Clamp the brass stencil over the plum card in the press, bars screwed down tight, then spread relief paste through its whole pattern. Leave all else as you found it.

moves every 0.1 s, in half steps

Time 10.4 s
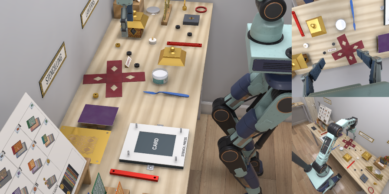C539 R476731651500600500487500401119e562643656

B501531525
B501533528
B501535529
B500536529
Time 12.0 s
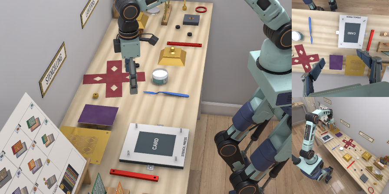C539 R483731561500600500515500401119e563643589

hold
R481520508500506500500
R459544515500510500500
R436570524500516500500
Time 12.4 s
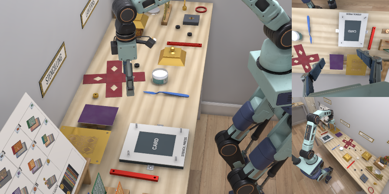C539 R478736563500600500511500401119e559647589

R425582529500520500500
R419592532500524500500
R419594532500524502500
R425594529500522504500
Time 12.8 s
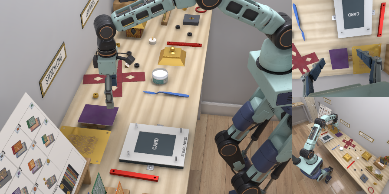C539 R461755569501600500494500400119e544666588

R436586524498518504500
R459564515498514502500
R481542508500510502500
R492520501
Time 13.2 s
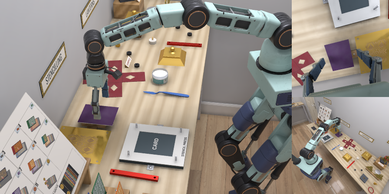C539 R452769573501600500483500401119e536682589

R496510500
hold
hold
hold
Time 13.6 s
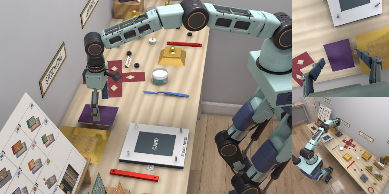C539 R451771573500600500483500401119e536683589

hold
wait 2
R500500498
R502500498
R502500498
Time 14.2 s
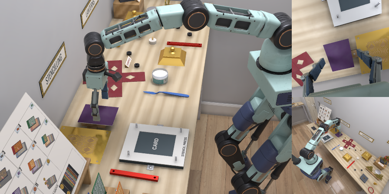C539 R452771572500600500483500401119e536683589

hold
hold
hold
R497520508500502500497
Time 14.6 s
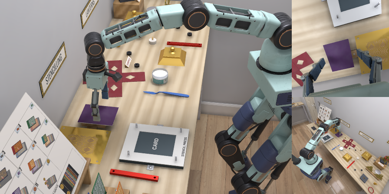C539 R452771572500600500483500401119e536683589

R496538515
R495544511
R498534502
R500520500
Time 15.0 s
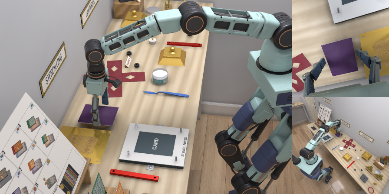C539 R451779574500600500482500402116e535687590

R500506500
hold
R500500500500500500490
hold
hold
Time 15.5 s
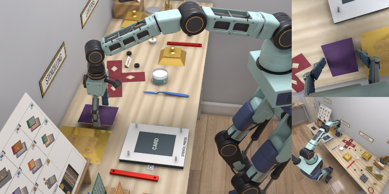C539 R451780574500600500482500402110e535687590

hold
hold
hold
R509478493
R522458483
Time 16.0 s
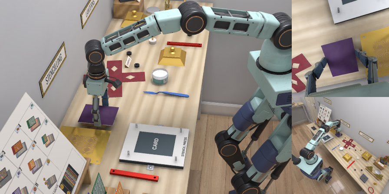C539 R452778574500600500482500402108e535685589

R550448462
R576454443
R593464431
R600478428
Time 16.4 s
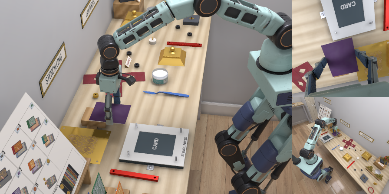C539 R467768563499600500482500402108e546665584

R604490425
R604500425
R604512423
R602526426
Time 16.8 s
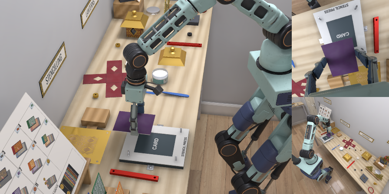C539 R490768547499600500482500402108e558652577

R587542437
R567552452
R539546471
R516534486
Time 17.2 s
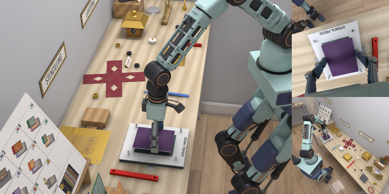C539 R505778536500600500482500402108e563652570

R504518498
R500510498
R500504500
hold
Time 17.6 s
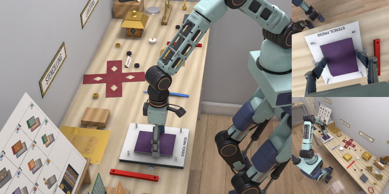C539 R505781536500600500482500402108e562653569

hold
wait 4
R500500502
R501500506
R501500512
